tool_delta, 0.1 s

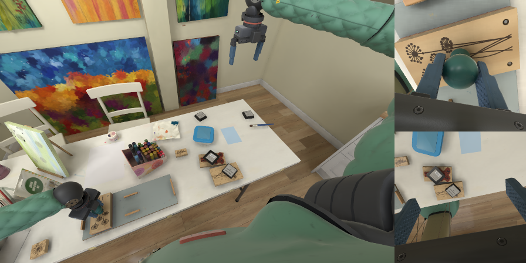R 199 283 650, 0 100 0, 94 0 35, 110. L -457 759 179, 0 100 0, 15 0 99, 38. Base. Camera 833, 0 76 65, 100 0 0

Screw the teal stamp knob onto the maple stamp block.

R500500500500500500500 L500500503500500535487 B500500500
